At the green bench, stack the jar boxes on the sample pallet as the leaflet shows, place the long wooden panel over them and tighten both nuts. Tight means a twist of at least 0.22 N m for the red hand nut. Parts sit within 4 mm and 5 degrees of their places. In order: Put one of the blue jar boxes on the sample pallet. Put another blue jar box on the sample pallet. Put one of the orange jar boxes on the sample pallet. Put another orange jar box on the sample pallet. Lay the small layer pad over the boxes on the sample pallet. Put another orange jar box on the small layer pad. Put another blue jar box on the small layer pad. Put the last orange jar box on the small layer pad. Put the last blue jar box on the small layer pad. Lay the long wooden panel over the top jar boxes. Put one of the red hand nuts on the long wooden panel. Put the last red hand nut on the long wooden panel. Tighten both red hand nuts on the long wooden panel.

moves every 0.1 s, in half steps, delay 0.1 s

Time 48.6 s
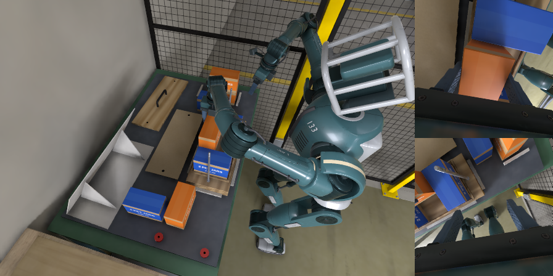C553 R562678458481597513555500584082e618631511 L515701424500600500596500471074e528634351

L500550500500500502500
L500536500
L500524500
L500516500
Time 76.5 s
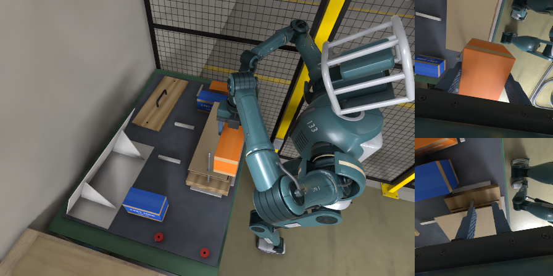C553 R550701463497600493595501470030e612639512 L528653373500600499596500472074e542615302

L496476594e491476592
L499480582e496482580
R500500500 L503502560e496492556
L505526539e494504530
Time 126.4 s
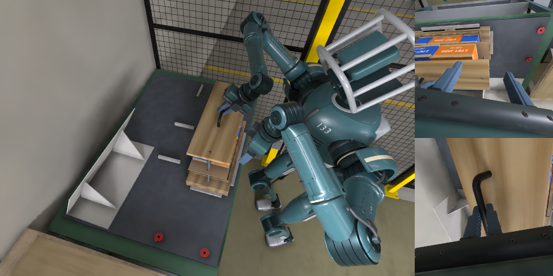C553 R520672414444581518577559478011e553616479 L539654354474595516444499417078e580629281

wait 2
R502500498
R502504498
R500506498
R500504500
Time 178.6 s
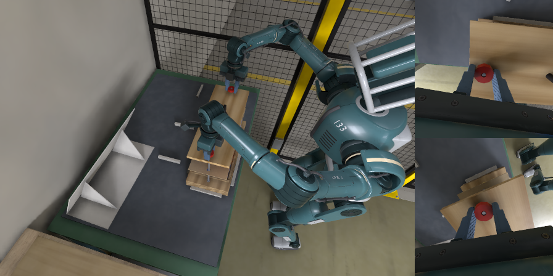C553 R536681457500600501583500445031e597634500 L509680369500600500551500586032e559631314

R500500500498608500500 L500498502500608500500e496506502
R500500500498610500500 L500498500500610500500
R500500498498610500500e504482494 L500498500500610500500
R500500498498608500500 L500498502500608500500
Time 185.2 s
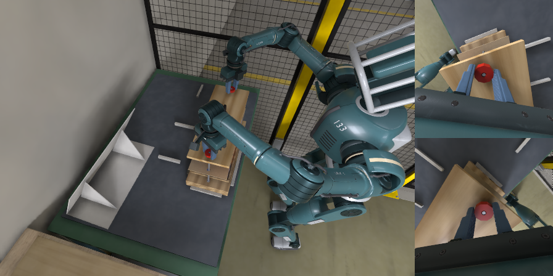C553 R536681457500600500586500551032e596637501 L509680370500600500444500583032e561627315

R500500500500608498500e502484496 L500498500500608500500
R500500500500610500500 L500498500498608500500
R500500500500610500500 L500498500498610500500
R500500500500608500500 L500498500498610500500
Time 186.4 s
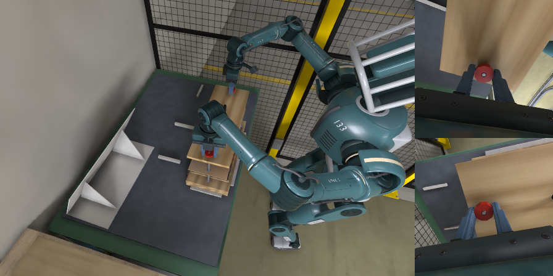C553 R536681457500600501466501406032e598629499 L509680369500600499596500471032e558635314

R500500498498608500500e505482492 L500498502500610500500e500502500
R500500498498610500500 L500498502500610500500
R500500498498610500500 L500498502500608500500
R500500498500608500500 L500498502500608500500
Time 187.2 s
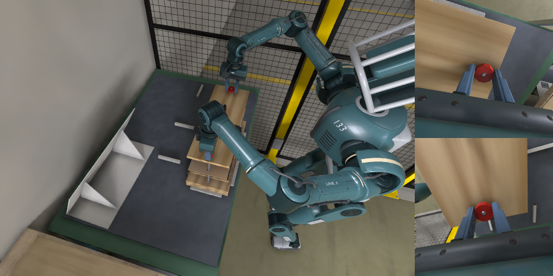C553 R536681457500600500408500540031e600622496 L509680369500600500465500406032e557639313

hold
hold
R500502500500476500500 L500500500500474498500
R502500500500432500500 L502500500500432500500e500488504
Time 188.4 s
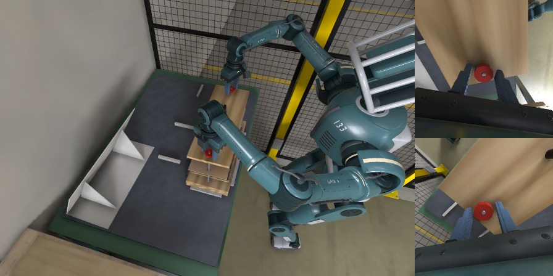C553 R536681457500600500435500424043e599628498 L509680369500600499579499439042e558636314

R500500500502392500500e496510502 L500500500500392500500
R500500500502392500500 L500500500500392500500
R500500500500390500500 L500500500500392502500
R500500500498390500500 L500500500500392502500
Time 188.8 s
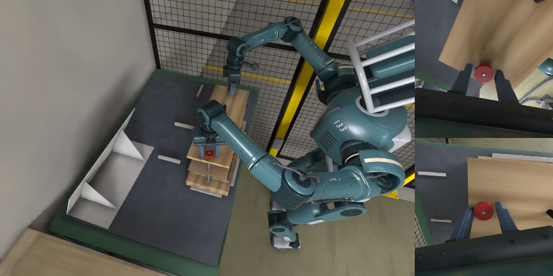C553 R536681457500600501510501401043e598631499 L509680370501600499599499516042e558634314

R500500500500392500500e498510504 L500500500500390500500e506484500
R500500500500392500500 L500500500500390500500
R500500500500392500500 L500500500500392500500
R500502502500392500500 L500500500500392500500
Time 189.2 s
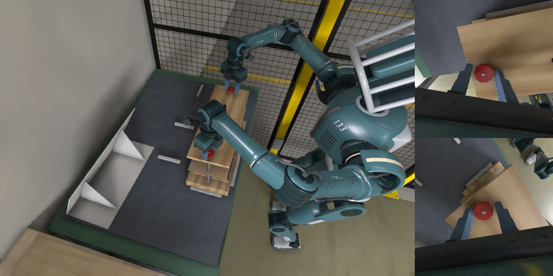C553 R536681457501600500580500440043e597633500 L509680370500600499556500583042e559631315

R500500500500390500500e500506502 L500498500500392500500
R500500500500390500500 L500500500500392500500
R500500500500392500500 L500500500500392500500e508482505
R500500500500392500500 L500500500500390502500
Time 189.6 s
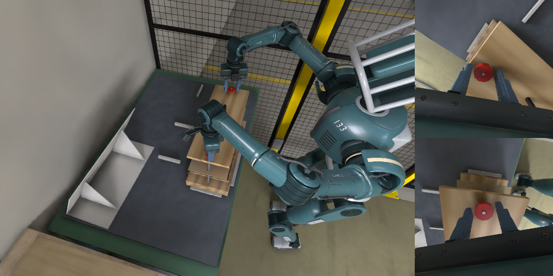C553 R536681457501600500598499517043e596636500 L509680370501600500478501598042e560629315

R500500500500392502500 L500500500500390502500
R500500500500392500500 L500500500500392500500
R500500500500392500500e498504500 L500500500500392500500
R500500500500390500500 L500500500500392500500
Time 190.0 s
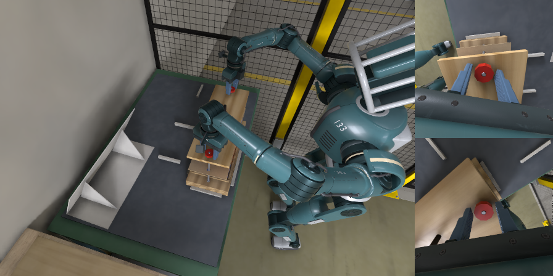C553 R536681457500600500555500583043e595639501 L509680370500600499414500551042e561625316

R500500500500390500500 L500500500500392500500
R500500500500392500500 L500500500500390500500
R500500500500416500500 L500500500500416500500e507482509
R500500500502458500500 L500498500500460500500
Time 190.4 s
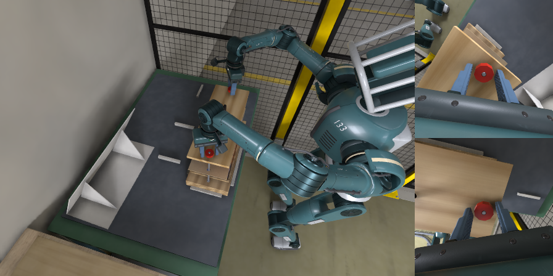C553 R536681457501600500477500597043e595641501 L509680370500600499404500472042e563622318

R500500500
L500500498500498500500
hold
L500500500
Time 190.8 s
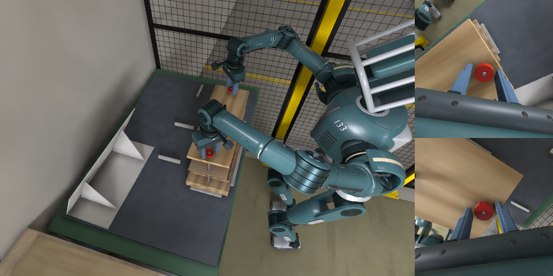C553 R536681457501600501459500591043e595641501 L509680370500600499411500455042e563621318

R500500500500500500460 L500500500500502500460
R500500500500500500460 L500500500500502500460
R500500500500500500463 L500500500500500500460
L500500500500500500466
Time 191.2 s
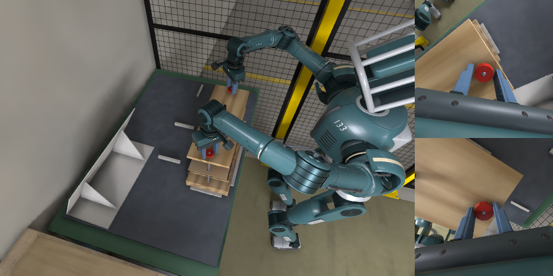C553 R536681457501600501460500591033e595641501 L509680370500600499411500455034e563621318

hold
hold
R500500500500524500500 L500500500500524500500
R500500500498566500500e504490500 L500500500500566500500
R500500500498594500500 L500500500500596500500
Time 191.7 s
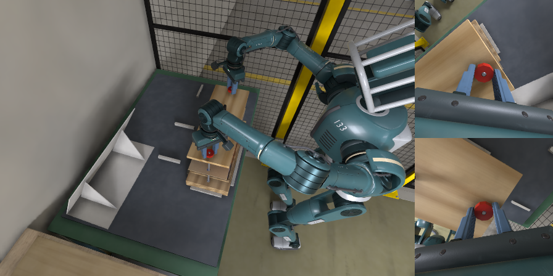C553 R536681457501600501466500594032e595641501 L509680370500600499408500461033e563621318

R500500500500604500500 L500500500500604500500
R500500500500604500500 L500500500500606500500
R500500500500604500500 L500500500500606498500
R500500500500604500500e504488498 L500500500500606498500
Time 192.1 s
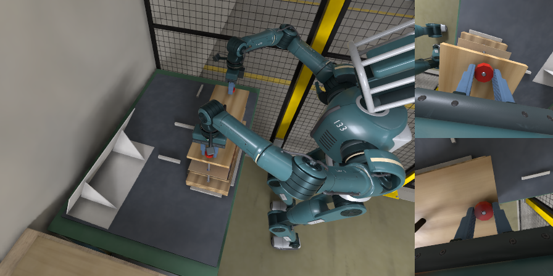C553 R536681457500600501538499592032e595639501 L509680370500600500406500534033e562625316

R500500500500604500500 L500500500500606500500
R500500500500604500500 L500500500500606500500
R500500500500604500500 L500500500500606500500e496508498
R500500500500604500500 L500500500498606500500
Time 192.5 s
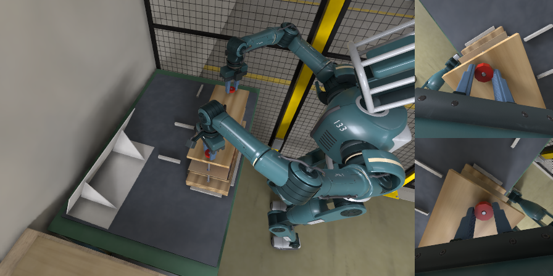C553 R536681457501600501595499530032e596636501 L509680370500600500468500595033e560629315

R500500500500606500500e504486498 L500500500498608500500
R500500500500604500500 L500500500498606500500
R500500500500604500500 L500500500498606500500
R500500500500604500500 L500500500498606500500
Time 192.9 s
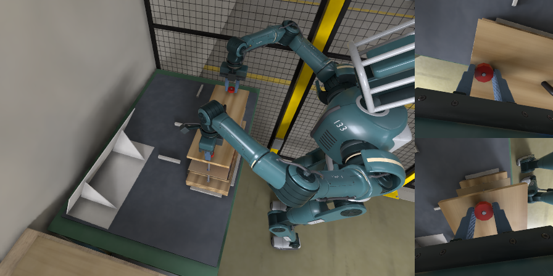C553 R536681457501600500589500454032e597634500 L509680369500600500546500589033e559631314

R500498500500604500500e506484496 L500500500500606500500
R500498500500582500500 L500500500500582500500
R500498500500540500500 L500500500500540500500
hold
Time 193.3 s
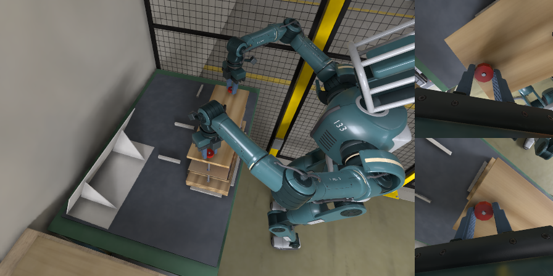C553 R536681457501600500545500411032e597632500 L509680369500600500589500546033e558633314

L500500500500504500500
R500500500500500500500
hold
R500500500500524500500 L500500500500526500500
R500500500500566500500 L500500500500568500500
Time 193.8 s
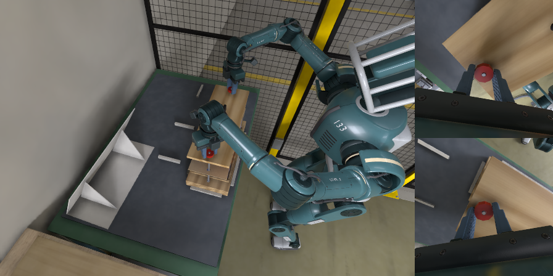C553 R536681457501600500541500409031e597632500 L509680370500600500591500542033e558634314

R500500500500572500500 L500500500500574500500e500500500
R500498500500540500500 L500500500500540500500
L500500500500512500500
hold
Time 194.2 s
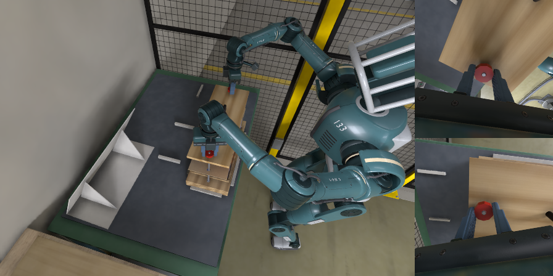C553 R536681457501600500502500400031e598631499 L509680370500600500600500502032e558634314

hold
hold
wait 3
R500496498500544500500 L500500500500544500500
R500496498500580500500 L500500500500580500500
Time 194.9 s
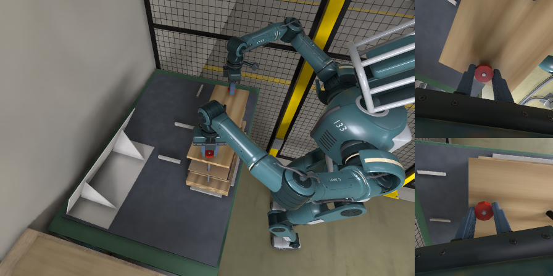C553 R536681457501600500490500400031e598630499 L509680370500600500599500489031e558634314

R498498498500562500500e504486496 L500500500500560500500
R500496500500526500500 L500500500500528500500
hold
hold
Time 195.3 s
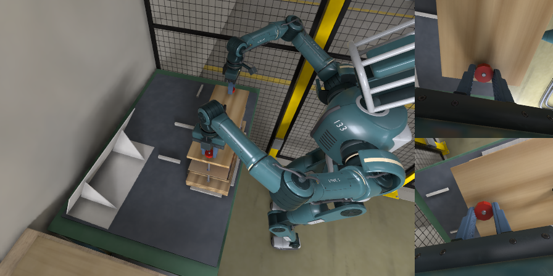C553 R536681457501600500464501407031e598629499 L509680370500600500594499465032e558635314

hold
hold
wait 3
R500494498500546500500 L500500500500548500500
R500494498500584500500 L500500500500584500500
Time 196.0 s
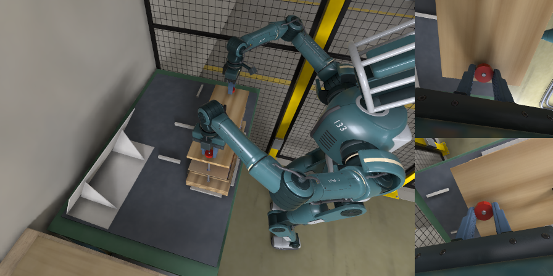C553 R536681457501600500460501408031e598629499 L509680370501600500592499461032e558635314

R498494498500564500500 L500500498500564500500
R498494500500526500500 L500500498500526500500
hold
hold
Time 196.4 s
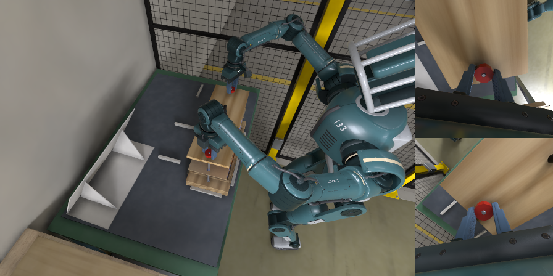C553 R536681457501600500431501427031e598628498 L509680370501600499571499430032e557636314

hold
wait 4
R498494500500548502500 L500500500500546500500
R498494500500584502500 L500500500500582500500
R498496500500566500500 L500500498500562500500
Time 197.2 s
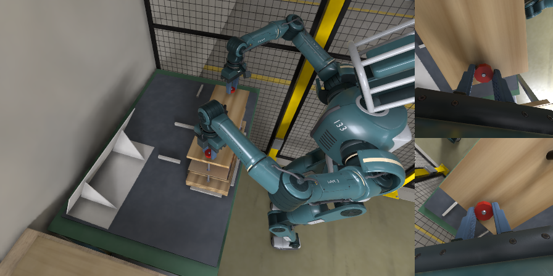C553 R536681457501600500422501437031e599627498 L509680370500600499562499421032e557637314

hold
hold
hold
R498496500500548500500e505484492 L500500500500548500500
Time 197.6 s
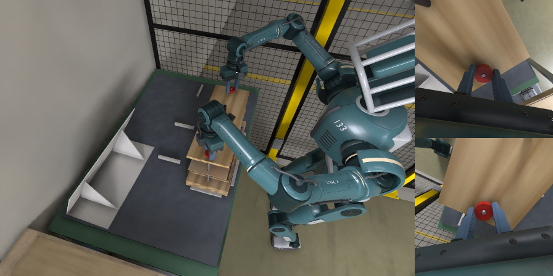C553 R536681457501600500408501460031e599626498 L509680370500600499539499408030e557638314

R498496500500586500500 L500500500500584500500
R498496498500568500500 L502500500500566500500
R498496498 L500500500500528500500
hold
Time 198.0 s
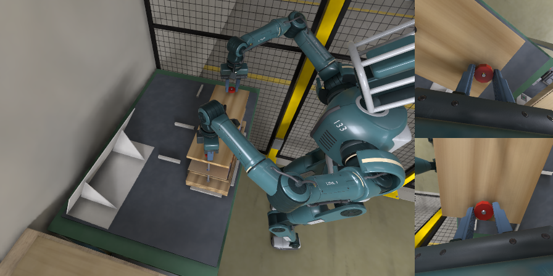C553 R536681457501600500400501497033e600624497 L509680369500600499503499400033e557639314

R498496500
R498496500500504500514 L500500500500502500513
hold
L500500500500502500500
